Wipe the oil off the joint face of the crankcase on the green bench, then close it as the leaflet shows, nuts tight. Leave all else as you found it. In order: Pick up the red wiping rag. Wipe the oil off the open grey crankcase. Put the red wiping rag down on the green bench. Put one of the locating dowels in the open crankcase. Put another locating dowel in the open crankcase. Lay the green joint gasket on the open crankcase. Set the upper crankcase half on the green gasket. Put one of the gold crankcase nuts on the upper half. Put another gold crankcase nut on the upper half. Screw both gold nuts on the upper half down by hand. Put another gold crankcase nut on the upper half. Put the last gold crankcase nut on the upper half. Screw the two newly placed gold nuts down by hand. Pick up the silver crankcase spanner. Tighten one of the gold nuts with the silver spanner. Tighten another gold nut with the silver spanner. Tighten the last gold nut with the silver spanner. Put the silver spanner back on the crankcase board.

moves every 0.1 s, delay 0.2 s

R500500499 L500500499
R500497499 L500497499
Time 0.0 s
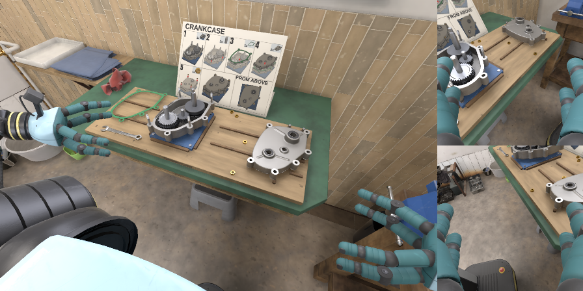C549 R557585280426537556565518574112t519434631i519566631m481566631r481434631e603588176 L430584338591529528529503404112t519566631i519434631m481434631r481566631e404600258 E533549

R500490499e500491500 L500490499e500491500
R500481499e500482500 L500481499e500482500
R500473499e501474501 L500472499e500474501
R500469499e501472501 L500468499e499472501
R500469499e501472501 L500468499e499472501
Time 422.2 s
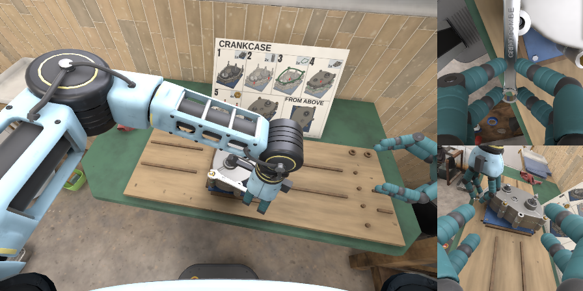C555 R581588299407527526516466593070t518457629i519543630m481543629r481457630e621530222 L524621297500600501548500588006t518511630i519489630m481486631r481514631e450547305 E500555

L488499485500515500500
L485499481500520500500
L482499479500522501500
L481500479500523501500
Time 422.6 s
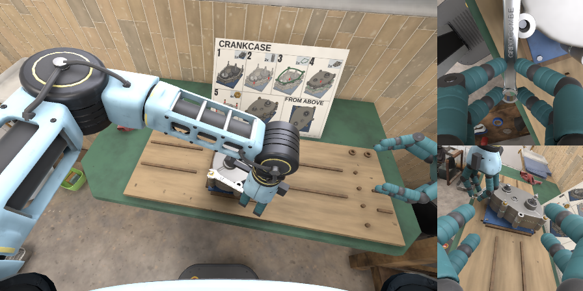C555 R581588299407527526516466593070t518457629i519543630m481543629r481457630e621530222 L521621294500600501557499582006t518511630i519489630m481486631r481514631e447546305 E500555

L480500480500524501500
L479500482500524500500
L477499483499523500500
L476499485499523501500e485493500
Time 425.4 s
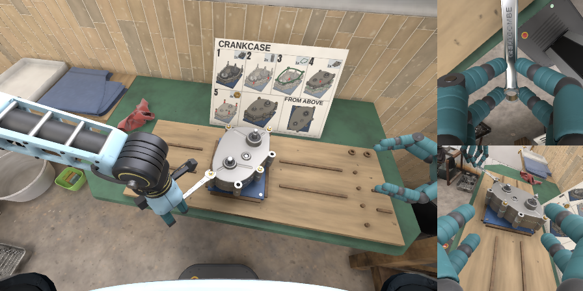C555 R581588299407527526516466593070t518457629i519543630m481543629r481457630e621530222 L469621290500600500564500424006t519512631i519490630m481488630r481516631e397537291 E500555

hold
L495500502500503501500
L493500504500505501500
L491500508500508501500
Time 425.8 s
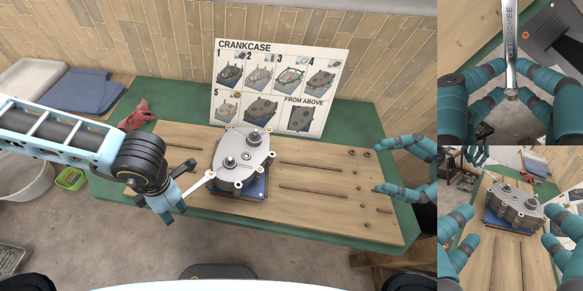C555 R581588299407527526516466593070t518457629i519543630m481543629r481457630e621530222 L469621291500600500563500423006t519512631i519490630m481488630r481516631e397537291 E500555

L489500510501511500500i500537472m500536476r500458470
L488500513501512500500
L488500514501513500500
L488500514500513500500
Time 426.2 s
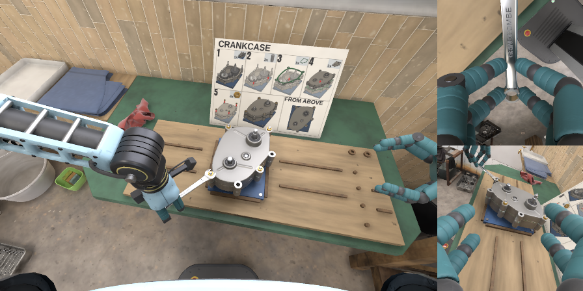C555 R581588299407527526516466593070t518457629i519543630m481543629r481457630e621530222 L467621293500600500556500417006t519512631i519489630m481488630r481516631e395538289 E500555

L489499514500513501500
L490499513501511501500
L492499512501510501500
L493500509
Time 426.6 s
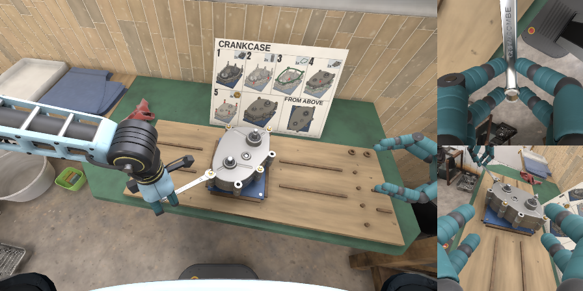C555 R581588299407527526516466593070t518457629i519543630m481543629r481457630e621530222 L464621297500600499543499410006t519512631i519490630m481488630r481516631e393538288 E500555

hold
hold
R498499500
hold
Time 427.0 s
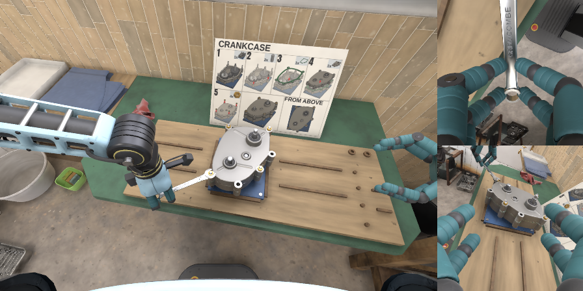C555 R581588299407527526516466593070t518457629i519543630m481543629r481457630e621530222 L463621299499600499537500407006t519512631i519490630m481489630r481516631e393538288 E500555

L497500502501500500500
L498500499501497500500
L500500495501494500500
L501499492501492500500
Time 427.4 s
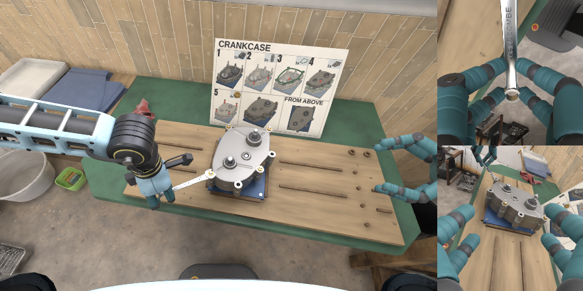C555 R581588299407527526516466593070t518457629i519543630m481543629r481457630e621530222 L463621299499600500537500407006t519512631i519490630m481488630r481516631e393538287 E500555

L502499490500491500500r500458469
L500499490500493500500
L497500491
L494500492e494498495
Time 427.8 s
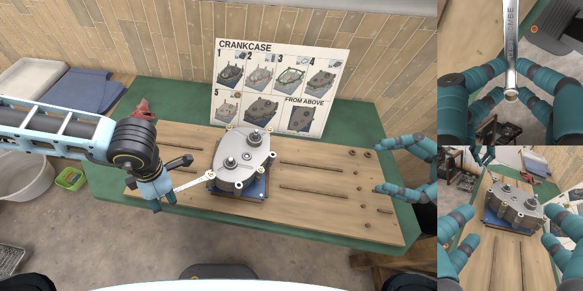C555 R582588299407527526516466593070t518457629i519543630m481543629r481457630e622530222 L465621297499600500545500411006t518512631i519490630m481487631r481515631e394538287 E500555

L492499492e493497493
L490497491
L490496490500498499500
L492496493500494499500
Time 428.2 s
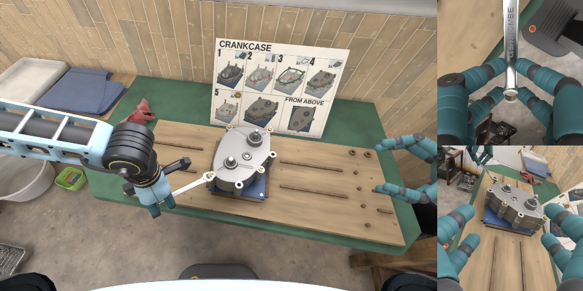C555 R582588299407527526516466593070t518457629i519543630m481543629r481457630e622530222 L463621294499600500547500412006t518512631i519490630m481487631r481515631e392537285 E500555

L496497497500488500500
L499499501500481500500
L501500503500475500500
L502501505501471500500
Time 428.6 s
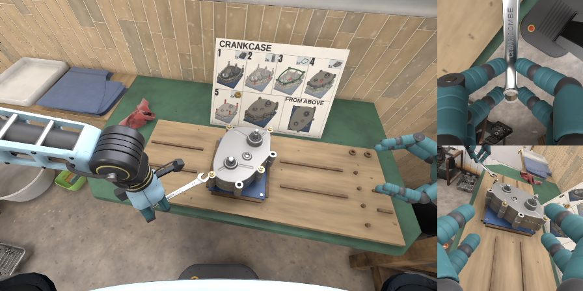C555 R582588299407527526516466593070t518457629i519543630m481543629r481457630e622530222 L461620292500600500555500416006t518512631i519490630m481487631r481515631e390537284 E500555

L502501505501468500500
L502501505501468500500e504500504
L502501504500467500500e504499504
L502501504500468499500e504499503
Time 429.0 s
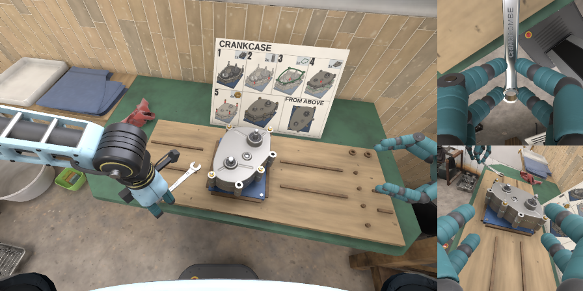C555 R582588299407527526516466593070t518457629i519543630m481543629r481457630e622530222 L462620294499600500580501440006t518512631i519490630m481487631r481515631e391538284 E500555

L502500504501467499500
L501500504501468500500
L502501504501467500500
L502502505500466500500
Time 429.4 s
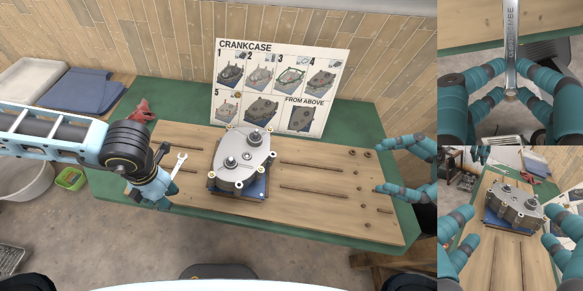C555 R582588299407527526516466593070t518457629i519543630m481543629r481457630e622530222 L463620296500600500597500475006t518512631i519490630m481487631r481515631e392538285 E500555

L504504506500465500500
L505507507500464499500
L508510508500463499500e509504509
L510512509500464499500
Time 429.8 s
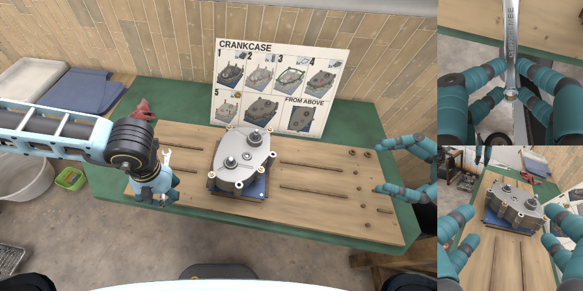C555 R582588299407527526516466593070t518457629i519543630m481543629r481457630e622530222 L464621298499600500599501515006t518512631i519490630m481487631r481515631e394540287 E500555

L511514509500465499500
L511515509500467499500
L511516509499467499500
L511516508499467499500
